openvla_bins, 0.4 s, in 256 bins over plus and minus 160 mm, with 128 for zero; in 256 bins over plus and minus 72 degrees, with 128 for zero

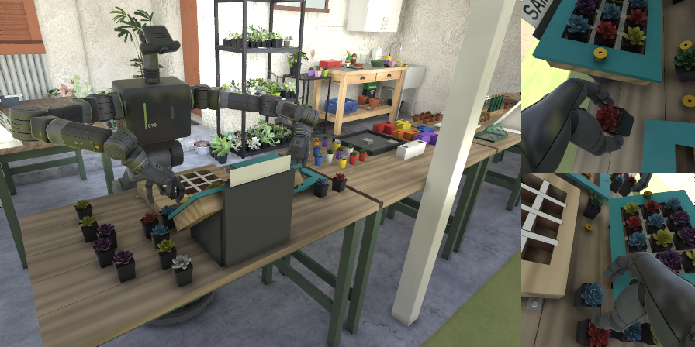R -305 82 1061, -3 91 41, 97 -7 23, 63, tips 15 8 124, 23 86 126, 7 87 125, -10 41 66, -21 39 60. L 115 3 1218, -2 91 41, 33 -38 86, 51, tips 15 -14 124, 24 -79 125, 6 -80 125, -10 -41 58, -21 -40 52. Base. Camera 627, 3 -91 -41

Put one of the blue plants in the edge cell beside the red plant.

129 128 129 130 60 97 169 128 128 128 128 128 128 128 128 128 128 128 128 128 128 128 63 112 145 127 154 140 95 128 128 128 128 128 128 128 128 128 128 127 127 128 128 128 128 128 128
